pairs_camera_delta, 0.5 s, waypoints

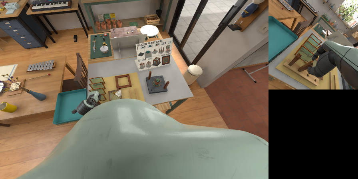R -312 99 807, 5 44 90, -21 -88 44, 18, tips 20 30 149, 20 82 150, 8 53 89, -13 49 80. Camera 934, 0 -46 -89

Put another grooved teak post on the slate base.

position x=+0 y=+11 z=+21 rotation rx=+0.0 ry=+0.5 rz=-0.2 grip=-1 thumb thumb_x=+0 thumb_y=+0 thumb_z=+1 index index_x=+0 index_y=-1 index_z=-1 middle middle_x=+0 middle_y=+0 middle_z=+0 ring ring_x=+0 ring_y=+0 ring_z=-1
